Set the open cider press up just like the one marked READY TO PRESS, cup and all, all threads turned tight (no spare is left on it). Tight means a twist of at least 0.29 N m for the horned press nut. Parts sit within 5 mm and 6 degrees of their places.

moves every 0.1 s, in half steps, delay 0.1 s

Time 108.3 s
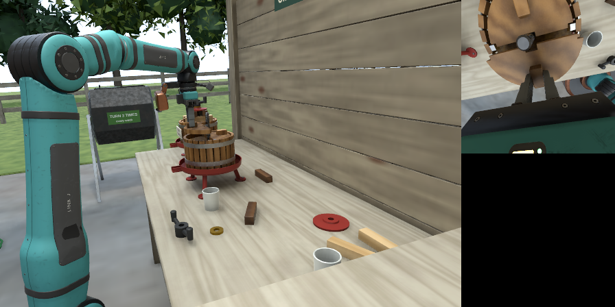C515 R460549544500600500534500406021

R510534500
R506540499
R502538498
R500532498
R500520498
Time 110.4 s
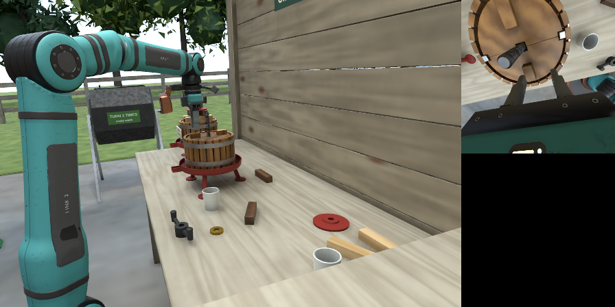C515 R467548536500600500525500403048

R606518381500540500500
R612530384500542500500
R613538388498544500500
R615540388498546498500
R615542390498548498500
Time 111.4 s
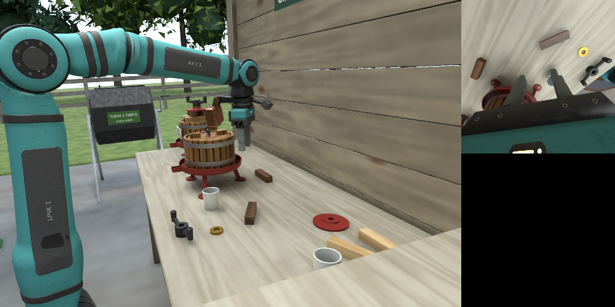C515 R514562488500600501461501408048

R617544393498550500500
R615544392498548498500
R615544390498548498500
R615544390498546498500
R617544391498544498500
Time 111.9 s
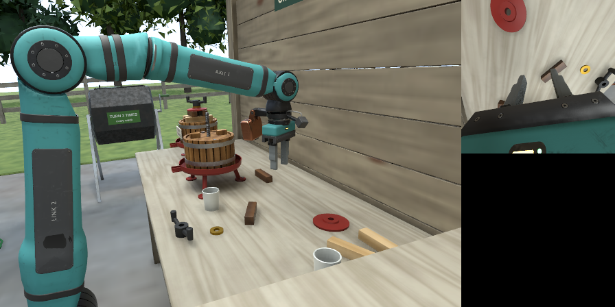C515 R538572465499600501431500428048

R617544393498542500500
R617544393498540500500
R617544393498536498500
R617546393498534498500
R615546392498528498500
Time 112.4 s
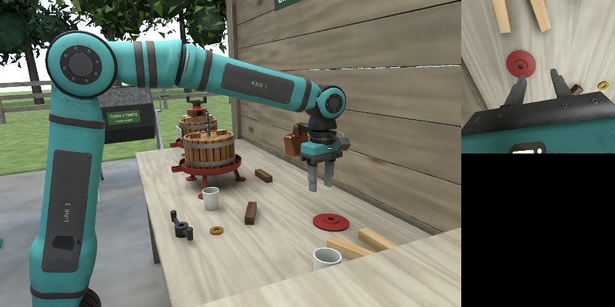C515 R563581442499600501412500452048

R617548393500522498500
R612550398500514498500
R605552403
R587548420
R563538440
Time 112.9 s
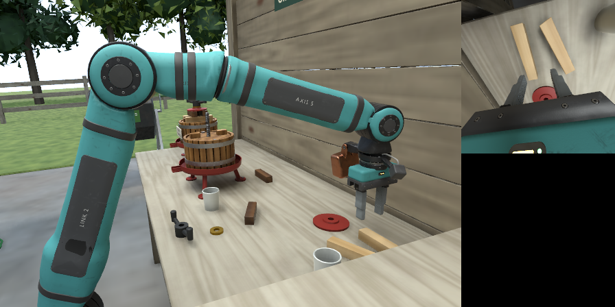C515 R588593418500600501407500464048

R538524466
R517510485
hold
R498498498498500500500
R498498500
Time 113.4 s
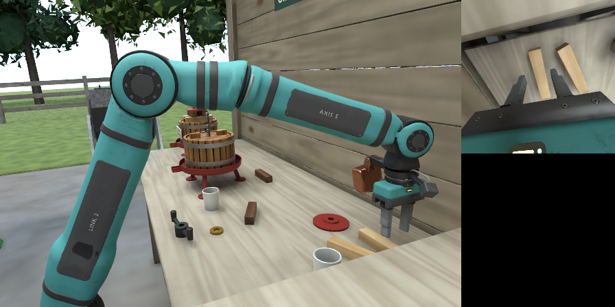C515 R593597414500600501407500463048

hold
R498500502500500500504
R495510505
R493522507
R492540509
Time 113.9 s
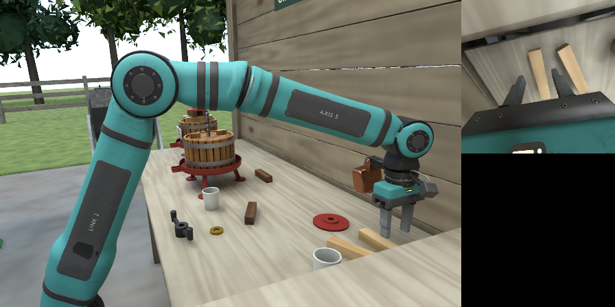C515 R593598414500600500407500463052

R495552505
R495550503
R498538502
hold
hold
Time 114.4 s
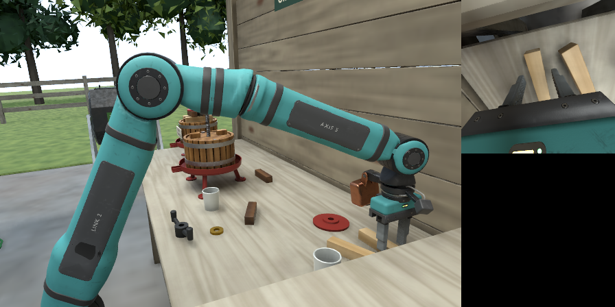C515 R592608415500600500407500463052

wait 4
R496496501
R495496503
hold
hold
hold
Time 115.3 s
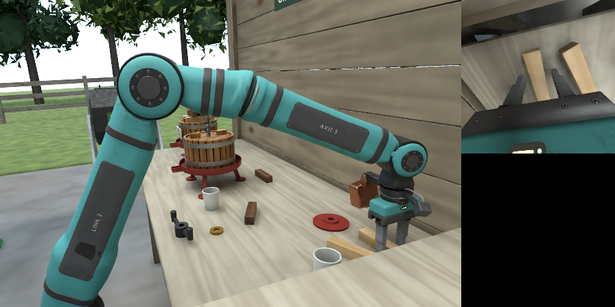C515 R592608416500600500407500463052

R498496500500500500460
R498496500500500500460
R498496500500500500460
R498498500500500500490
R496494499500500500490
R496480501500500498490
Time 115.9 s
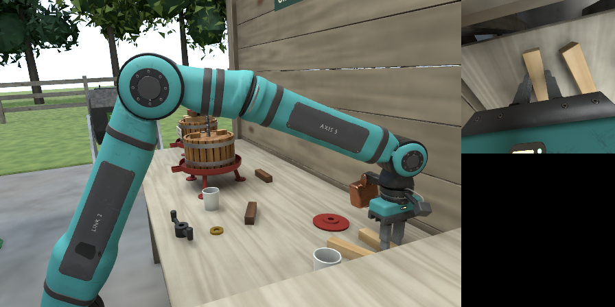C515 R592608415500600500407500463027

R490460508500496498500
R472432530500488500500
R449414556500478500500
R427410580500470500500
R412416598500464500500
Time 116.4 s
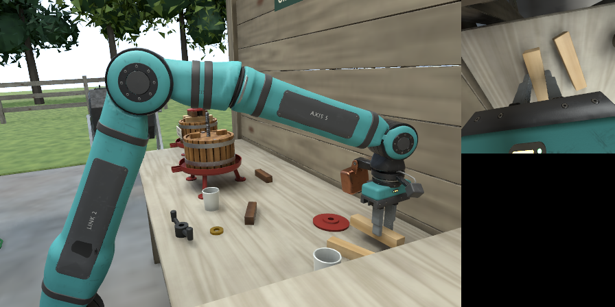C515 R585595423500600500411500454027

R404428607500458500500
R401436610500456500500
R401440612502454500500
R399442612502452502500
R399442614502450502500
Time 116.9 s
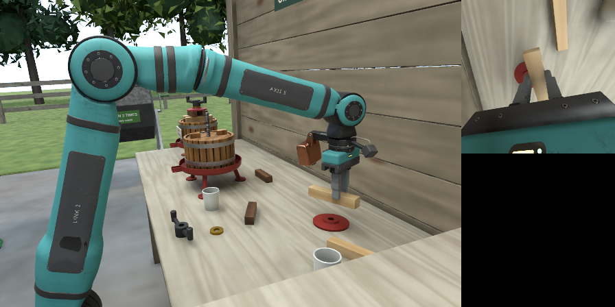C515 R565582447501600500431500428027

R399444614500448500500
R399444614500446500500
R399444614500446500500
R399444614502446502500
R399444614502446502500
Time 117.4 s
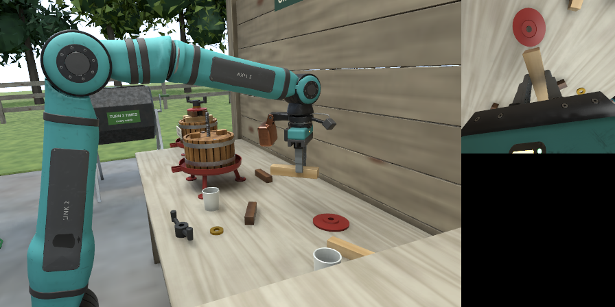C515 R544570471500600500463500407027

R400444614502448500500
R400446614500448500500
R399446614500450500500
R399446614500452502500
R399446614502454502500
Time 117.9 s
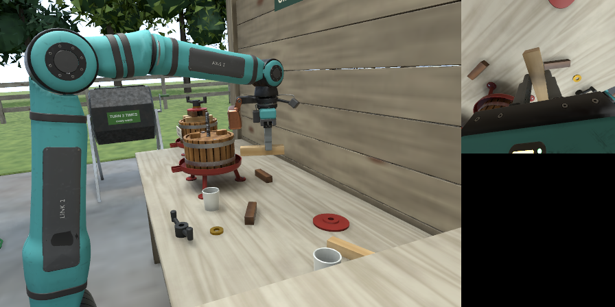C515 R523559495501600499500499400027

R398446616502456500500
R398450616502460500500
R398452618502464500500
R398460618502470502500
R397468620502478502500
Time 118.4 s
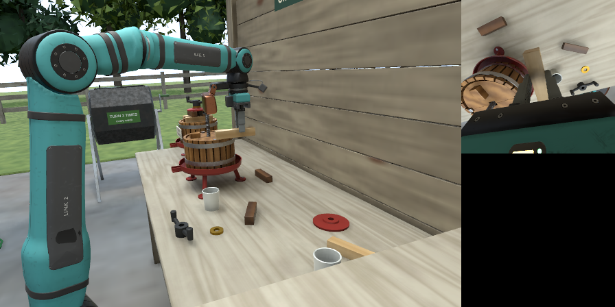C515 R500548523500600500531500405027

R402480617
R410490608
R430498585
R451504558
R474502530
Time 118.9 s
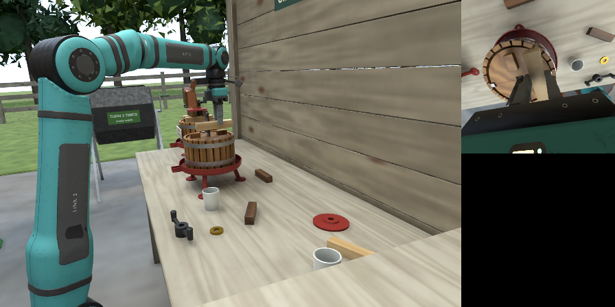C515 R485547541500600500534500406027

R490500512
R498498502500500500500
hold
hold
hold
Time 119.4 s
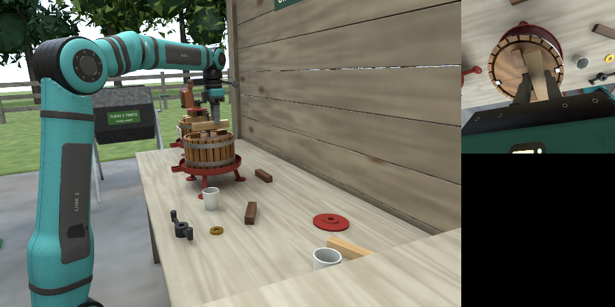C515 R484547543500600500534500406027

hold
R501498496
hold
R501498494
R501498496
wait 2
R495504503
R490516508
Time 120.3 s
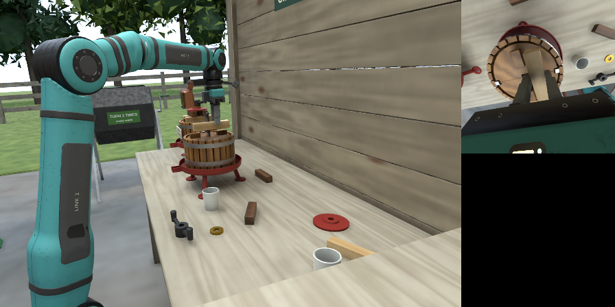C515 R484548543500600500534500406027

R488532508
R493544505
R496542501
R500532498
hold
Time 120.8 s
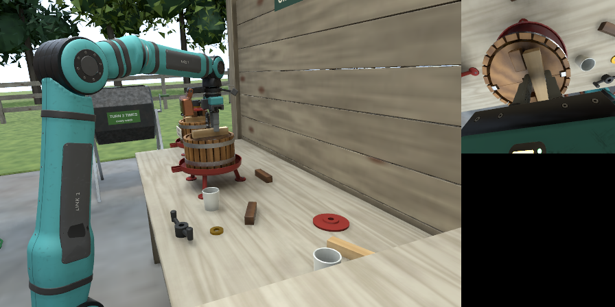C515 R483556545500600500534500406027

R501504496
hold
hold
R498502498500500500525
hold
hold
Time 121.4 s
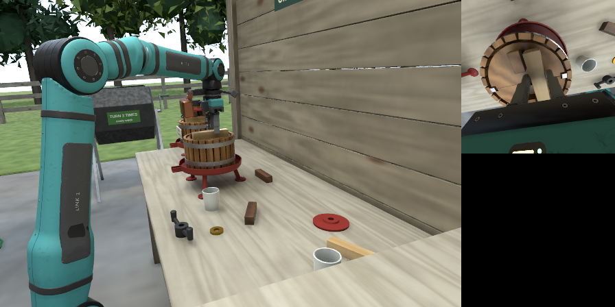C515 R483557545500600500534500406052

hold
R501486496
R501470496
R515450482500504500500
R539434454500514500500
